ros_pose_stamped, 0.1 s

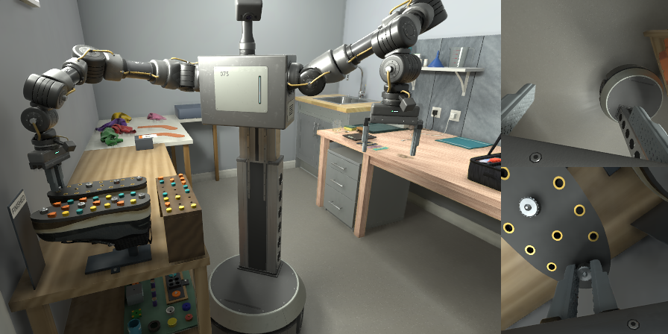R 627 -419 205, 0 0 -100, 96 26 0, 15. L 366 516 328, 0 0 -100, 0 -100 0, 110. Base. Camera 1236 421 569, -89 -31 -34, -33 95 -1
right_pose: {position: {x: 0.6265, y: -0.4191, z: 0.2046}, orientation: {x: 0.607, y: 0.795, z: 0.002, w: 0.001}}
right_gripper: {position: 0.0154}
left_pose: {position: {x: 0.3664, y: 0.5159, z: 0.3277}, orientation: {x: 1.000, y: 0.000, z: 0.000, w: 0.000}}
left_gripper: {position: 0.1100}
base: {forward: 0.0000, left: 0.0000, turn_left: 0.000}

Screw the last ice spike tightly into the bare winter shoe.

right_pose: {position: {x: 0.6265, y: -0.4194, z: 0.2035}, orientation: {x: 0.607, y: 0.795, z: 0.001, w: 0.001}}
right_gripper: {position: 0.0003}
left_pose: {position: {x: 0.3663, y: 0.5163, z: 0.3275}, orientation: {x: 1.000, y: 0.000, z: 0.000, w: 0.000}}
base: {forward: -0.0001, left: 0.0000, turn_left: 0.000}
